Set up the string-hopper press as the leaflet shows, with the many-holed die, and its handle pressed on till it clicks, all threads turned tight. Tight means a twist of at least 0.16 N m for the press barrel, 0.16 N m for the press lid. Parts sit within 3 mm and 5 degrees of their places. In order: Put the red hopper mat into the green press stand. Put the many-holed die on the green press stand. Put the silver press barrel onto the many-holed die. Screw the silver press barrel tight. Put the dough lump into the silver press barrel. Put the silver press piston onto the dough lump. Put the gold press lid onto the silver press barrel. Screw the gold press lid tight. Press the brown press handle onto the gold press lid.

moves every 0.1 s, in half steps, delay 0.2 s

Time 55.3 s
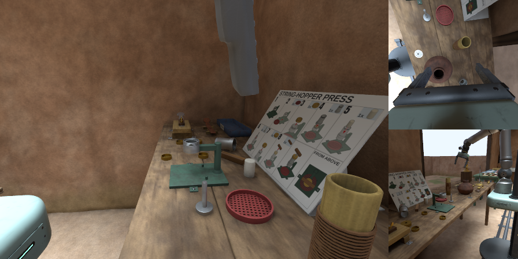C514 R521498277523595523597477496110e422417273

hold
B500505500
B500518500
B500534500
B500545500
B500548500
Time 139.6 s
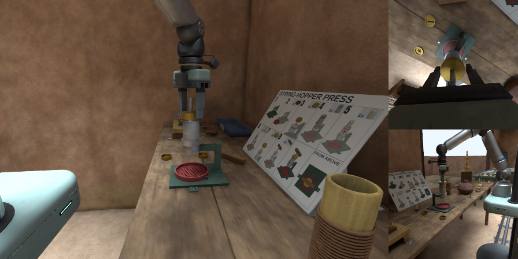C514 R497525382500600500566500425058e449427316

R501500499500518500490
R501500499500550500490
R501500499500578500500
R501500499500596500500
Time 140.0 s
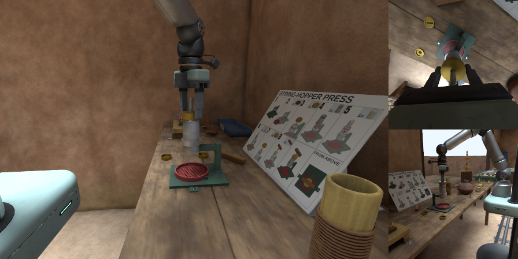C514 R497525382500600500557500418058e449427316

R501500499499606499500
R501500499499610499500
R501500499500610500500
R501500499500610500500
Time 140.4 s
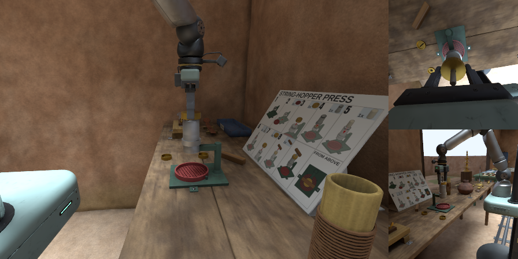C514 R497525382500600500487500401058e446426319

R501500499499610499500
R501500499499608499500
R501500499500610500500
R501500499500610500500
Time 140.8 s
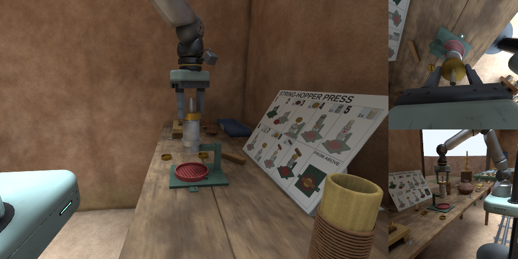C514 R497525382500600500418500443058e444426321

R501500499499610501500
R501500499499610501500
R501500499500608500500
R501500499500608500500
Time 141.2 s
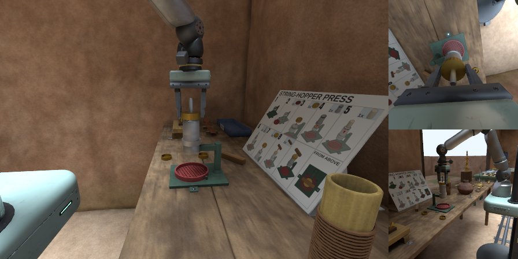C514 R497525382500600500403500523058e441425324

R501500499500610500500
R501500499500610500500
R501500499500610500500
R501500499500608500500
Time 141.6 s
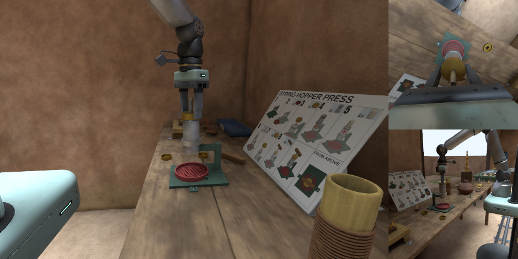C514 R497525382500600500451500587058e439425326

R501500499500608500500e486500518
R501500499500610500500
R501500499500610500500
R501500499500608500500
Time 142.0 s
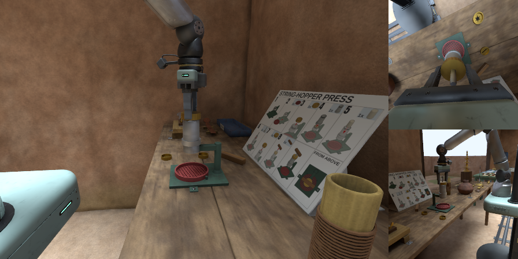C514 R497525382500600500542500591058e436425330

R501500499500608500500
R501500499500610500500
R501500499500610500500
R501500499500610500500
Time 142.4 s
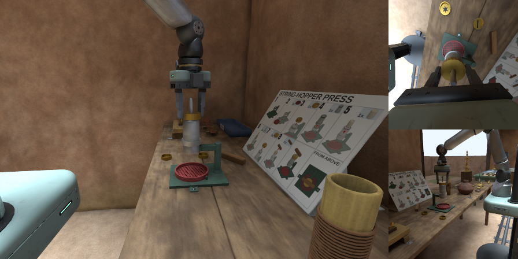C514 R497525382500600500591500541058e434425332

R501500499500610500500
R501500499500608500500
R501500499500592500500
R501498499500564500500
